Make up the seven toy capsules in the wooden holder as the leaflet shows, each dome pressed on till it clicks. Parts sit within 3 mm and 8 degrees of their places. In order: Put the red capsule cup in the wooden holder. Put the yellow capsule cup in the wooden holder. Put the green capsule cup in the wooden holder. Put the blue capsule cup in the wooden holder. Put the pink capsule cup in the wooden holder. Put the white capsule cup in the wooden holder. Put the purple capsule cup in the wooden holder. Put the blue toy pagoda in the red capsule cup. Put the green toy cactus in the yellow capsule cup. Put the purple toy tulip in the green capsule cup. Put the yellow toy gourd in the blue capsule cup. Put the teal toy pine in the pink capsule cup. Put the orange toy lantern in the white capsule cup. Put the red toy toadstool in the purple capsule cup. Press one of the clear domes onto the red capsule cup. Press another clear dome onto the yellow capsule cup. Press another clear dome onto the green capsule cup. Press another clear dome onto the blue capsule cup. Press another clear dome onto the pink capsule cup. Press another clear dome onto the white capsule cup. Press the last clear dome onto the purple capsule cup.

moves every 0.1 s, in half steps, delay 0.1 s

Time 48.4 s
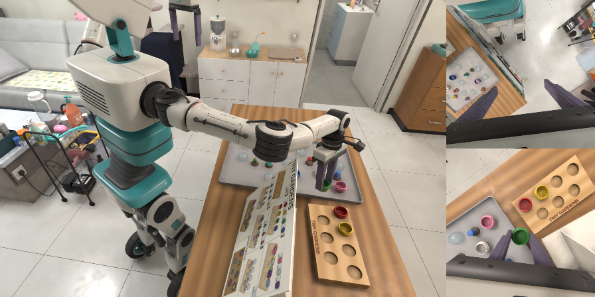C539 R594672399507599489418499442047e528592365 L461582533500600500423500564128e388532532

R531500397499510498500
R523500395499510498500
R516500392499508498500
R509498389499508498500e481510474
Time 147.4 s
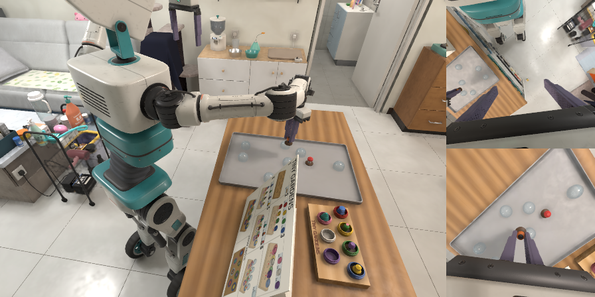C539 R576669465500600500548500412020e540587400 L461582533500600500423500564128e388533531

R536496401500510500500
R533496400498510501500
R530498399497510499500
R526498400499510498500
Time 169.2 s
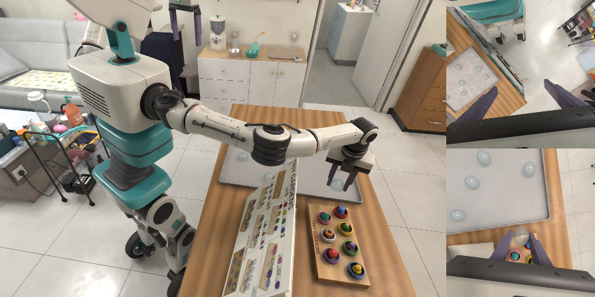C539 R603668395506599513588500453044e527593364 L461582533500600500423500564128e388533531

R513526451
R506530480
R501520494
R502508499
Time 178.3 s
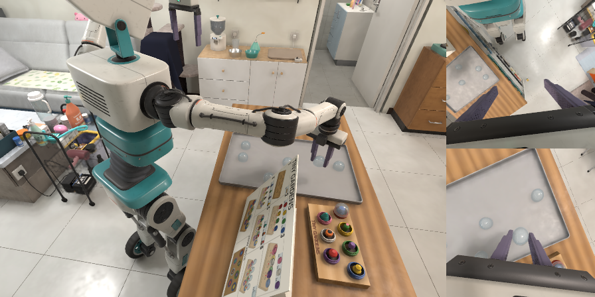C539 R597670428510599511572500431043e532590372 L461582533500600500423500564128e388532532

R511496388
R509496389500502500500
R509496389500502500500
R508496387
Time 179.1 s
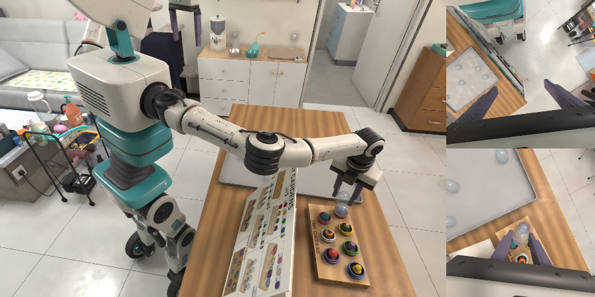C539 R602668379510599510571501429043e521594357 L461582533500600500423500564128e388532532

R505526442
R505534475
R503524493
hold
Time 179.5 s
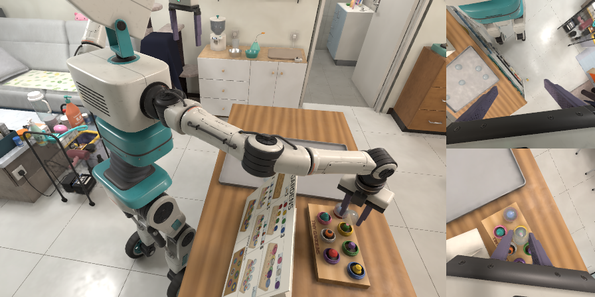C539 R603674368510599510570500429043e522594357 L461582533500600500423500564128e388532532

R500500500500502500500
R500498500
hold
hold
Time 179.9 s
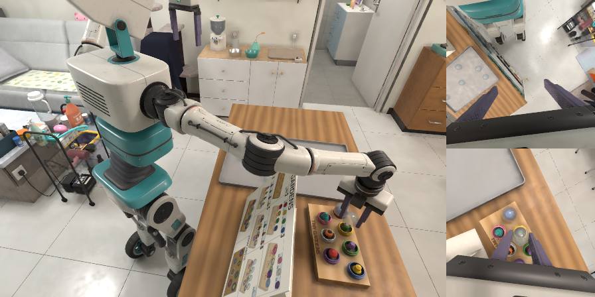C539 R603674368510599510570500428043e522594357 L461582533500600500423500564128e388532532

R500514500
R500528500
R501534502
R500532500
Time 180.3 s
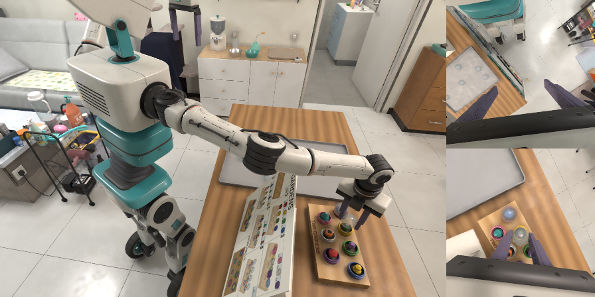C539 R603679368510599510570500428044e523594359 L461582533500600500423500564128e388532532

R500524500
R500518500
R500516500
R500516500
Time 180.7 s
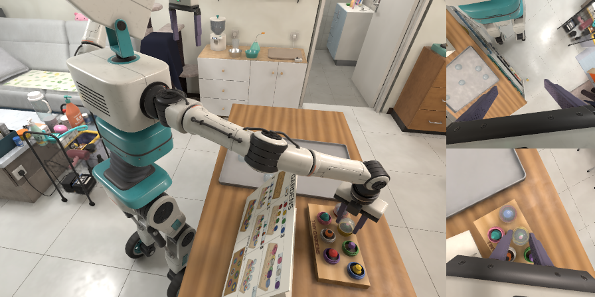C539 R603684368510599510569500428046e524594360 L461582533500600500423500564128e388532532

R500514500
R500514500
R500520500
R500526500
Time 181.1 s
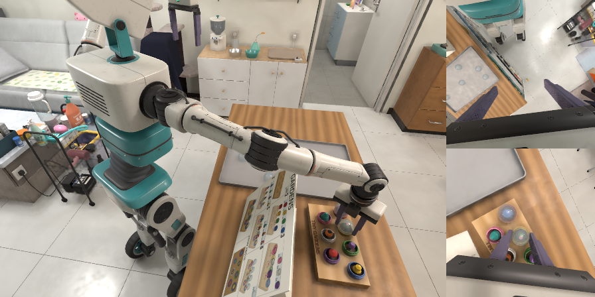C539 R603685368511599510569500428047e525594361 L460582534500600500423500564128e388532532

R500530500
R501532502
hold
hold
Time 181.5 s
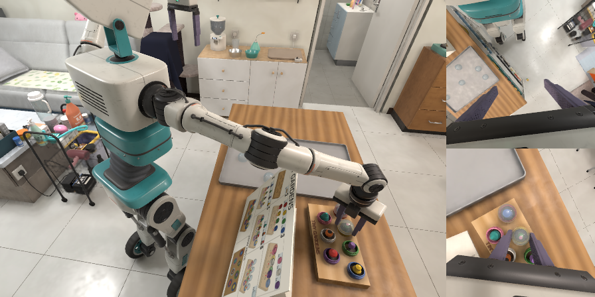C539 R603685368511599510569500428047e525594362 L460582534501600500423501564128e388532532

R501516502
R501504502498498501512
R501500502
hold
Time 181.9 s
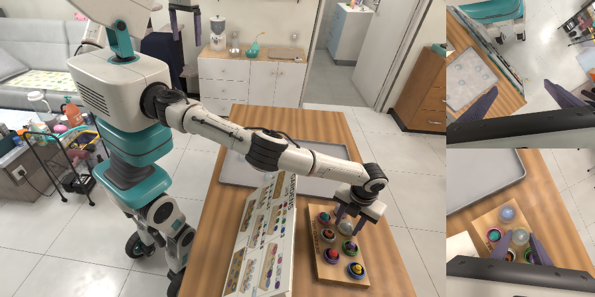C539 R603685368510599509570499428047e524594360 L461582533500600500423500564128e388532532

R501502502502500499500
hold
hold
hold
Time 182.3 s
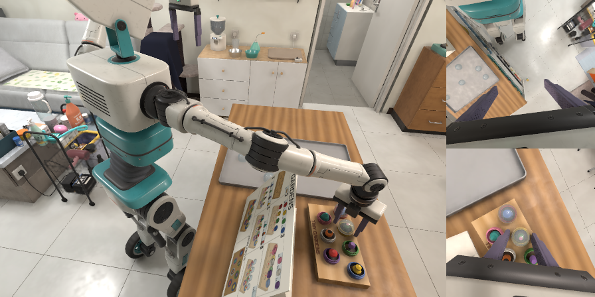C539 R603685368510599510570500428059e524594360 L461582533500600500423500564128e388532532

hold
R500480500
R501460502
R501438513
R505426530501502502500
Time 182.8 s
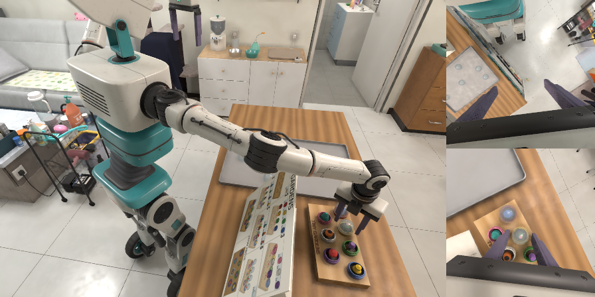C539 R603679369511599510570500428059e523594358 L461582533500600500423500564128e388532532

R511444562501506502500
R516474595498510501500
R514496610498510501500
R509506613500510500500
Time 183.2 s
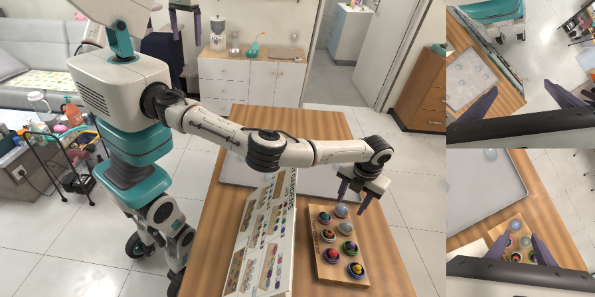C539 R605669384511599509566500425059e526593363 L461582533500600500423500564128e388532532

R501508612500512500500
R492510613500512500500
R482510612502510499500e520490535 Le500500500
R474508607502510499500
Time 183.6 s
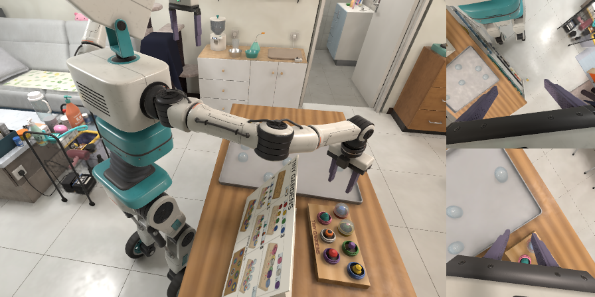C539 R605671409511599508559500419059e531591371 L461582533500600500423500564128e388532532

R467506604500512500500
R456510602500512500500
R448510600503512501500
R442508595501512502500
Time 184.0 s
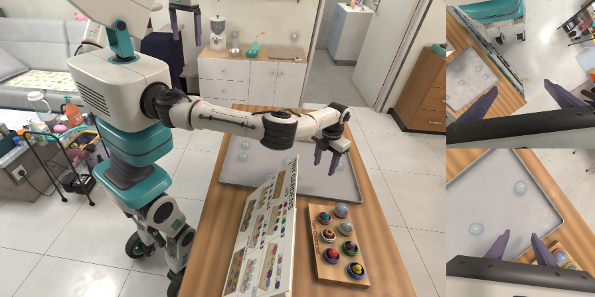C539 R596673432512599507552499415059e534590378 L461582534500600500423500564128e388532531

R436508589500510500500
R429510586500510500500
R430516576501510502500
R436524563501508502500e509496532
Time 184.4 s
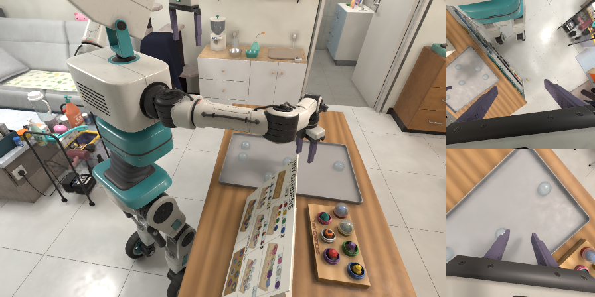C539 R582675452513599506545499411059e537590385 L461582533500600500423500564128e388532531

R458534539
R480536517502502499500
R493524504
hold
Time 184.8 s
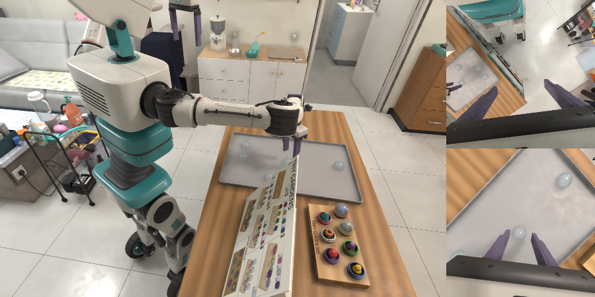C539 R574682459513599506542500409059e538591389 L461582534500600500423500564128e388532532

R502500499
hold
hold
hold
R500514500
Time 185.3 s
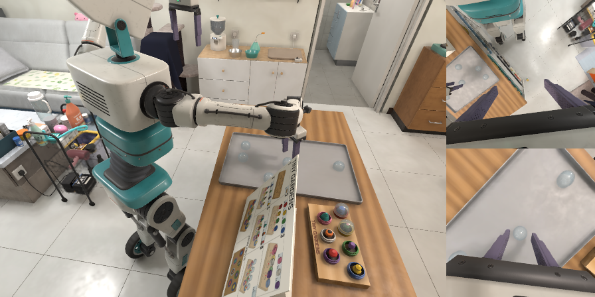C539 R574682459513599506542500409059e538591389 L461582533500600500423500564128e388532532

R497532499
R499544498
R500548500
R498538501
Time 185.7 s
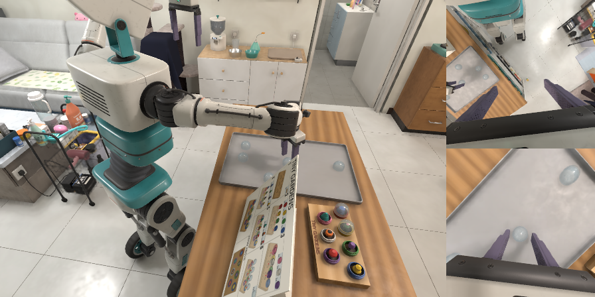C539 R574689458513599506542500409059e539593391 L461582533500600500423500564128e388532532

R500522500
R500510500500500500500
hold
hold
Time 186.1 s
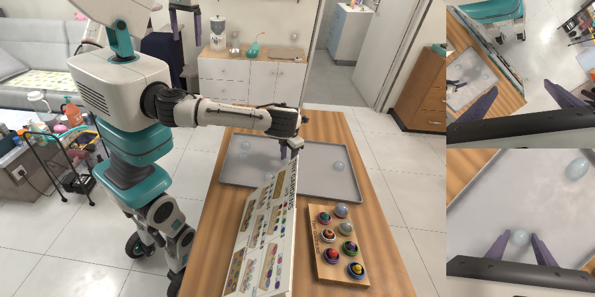C539 R574694459513599506542500409059e539595392 L461582533500600500423500564128e388532532

R500500500500500500475
hold
hold
hold
hold
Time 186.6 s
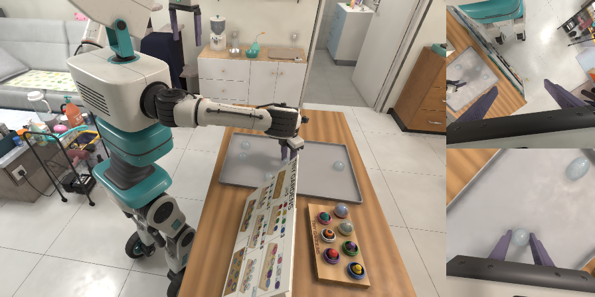C539 R574694459513599506542500409046e539595392 L461582533500600500423500564128e388532532

hold
hold
hold
R500482500
R500460500
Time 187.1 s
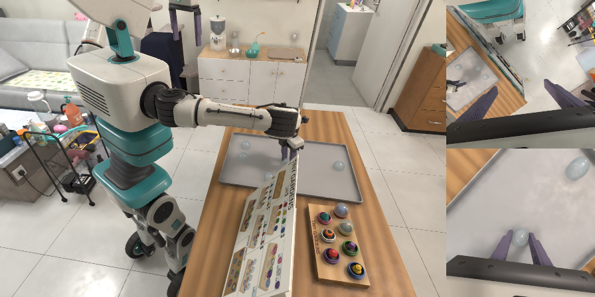C539 R574693458513599506542500409044e539594391 L461582533500600500423500564128e388532532

R500434500
R505418492498502501500
R521420474499512503500e492476472
R541434450501522502500e489482464
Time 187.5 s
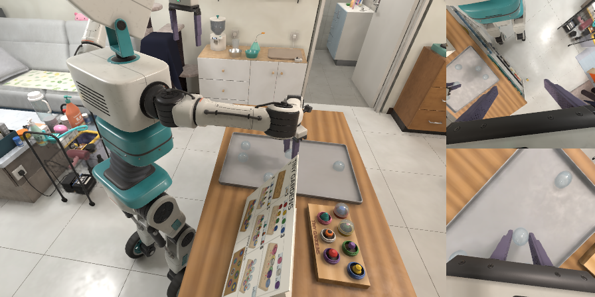C539 R576676456513599505538500408044e537590386 L461582533500600500423500564128e388532532

R556462428500528500500e487494461
R563486414498532501500e487502465
R562496408498536501500e488502470
R556496406499538498500
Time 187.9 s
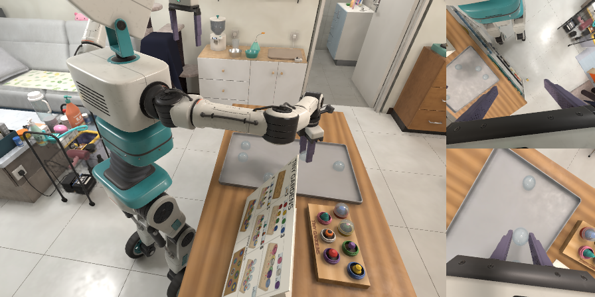C539 R589671438513599503515501401044e535589378 L461582533500600500423500564128e388532532

R551496403499538498500
R546496399499538498500
R539496398499538498500
R534496397499536498500
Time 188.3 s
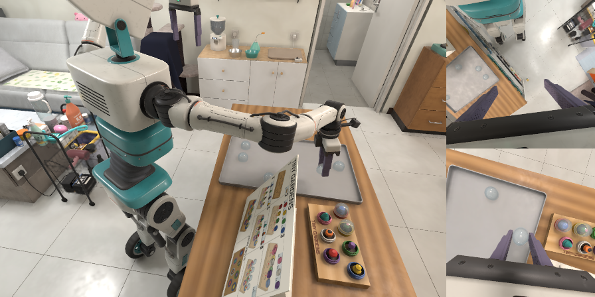C539 R599670417514599499486501401044e531590371 L461582533500600500423500564128e388532532

R528496396498536501500
R521496393498538501500
R514496393499538498500
R509496392499538498500
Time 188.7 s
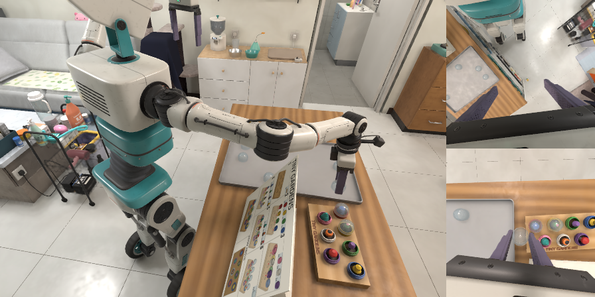C539 R604669393513599495459500409044e528592365 L461582534500600500423500564128e388532532

R503496391498536501500
R496496391498536501500
R490496389499536498500
R485498393499536498500
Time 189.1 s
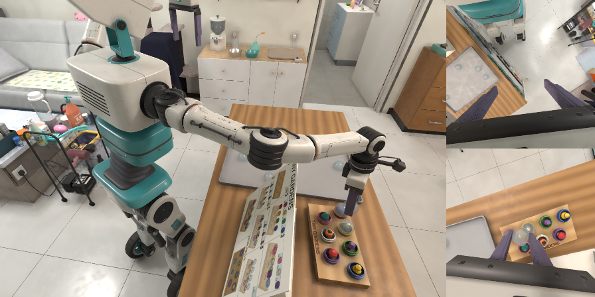C539 R604668369511599491435500424044e523593359 L461582534500600500423500564128e388532532

R483506399498532501500e479510478
R483516415498528501500e483510485
R489526445500518500500e489506490
R495530477499508498500e498504501
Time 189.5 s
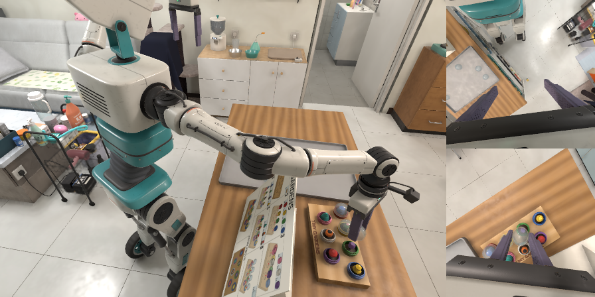C539 R600672351508599490421500439044e520595355 L461582533500600500423500564128e388533531

R497522492
hold
hold
hold
